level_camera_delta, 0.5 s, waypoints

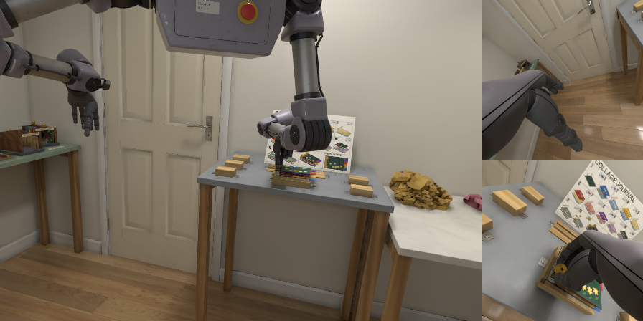R 174 323 1265, 0 100 0, 25 0 97, 16, tips 14 32 124, 22 62 125, 5 64 125, -12 43 56, -28 40 51. L -474 184 1018, 0 100 0, 26 0 -97, 96, tips 15 12 123, 26 -105 124, 5 -106 125, -16 -106 122, -40 -102 103. Base. Camera 400, 2 24 97, 100 -7 0

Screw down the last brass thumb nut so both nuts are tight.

R502500501500520500485t506530487i499487495m500486494r500500500l500500500 L501500501 B500500500
